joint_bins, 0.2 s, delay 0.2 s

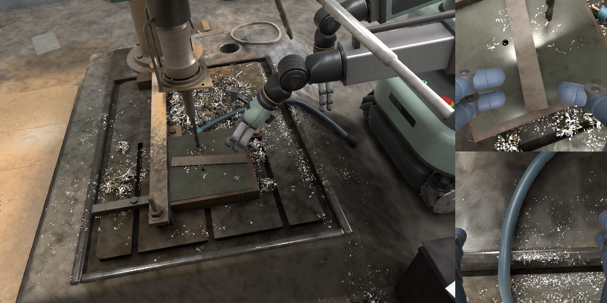R joints 1 76 6 0 -76 -91, 464 -177 63, 0 0 -100, 0 100 0, 126, tips 0 -75 146, 12 74 147, -12 74 147. L joints -9 82 180 4 -46 73, 775 36 128, 57 -15 -81, -39 -92 -10, 46, tips 0 32 130, 12 -30 130, -12 -31 131. Torso joints 19. Camera 834 674 730, -4 -70 -71, -99 15 -9

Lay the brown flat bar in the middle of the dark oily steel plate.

128 128 128 128 128 128 255 128 128 128 128 128 128 128 128 128 128 128 128 128 128 128 92 128 128 128 128 128 128 128 128 128 128
